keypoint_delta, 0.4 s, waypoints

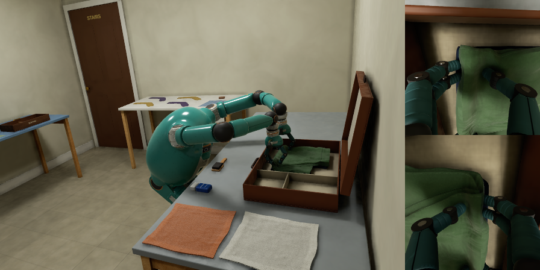R 319 657 1421, 9 99 -5, -90 10 43, 22, tips 0 -19 142, 12 21 144, -12 21 144. L 408 659 1598, 9 99 -4, 89 -10 -44, 32, tips 0 24 143, 12 -25 145, -12 -24 145. Base. Camera 1506, -3 31 95, 99 10 0

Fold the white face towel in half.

R500491500506498497498500501t500499502i500499501m500498501 L501490499514497494489501506t500508502i500493501m500493501 B500500500
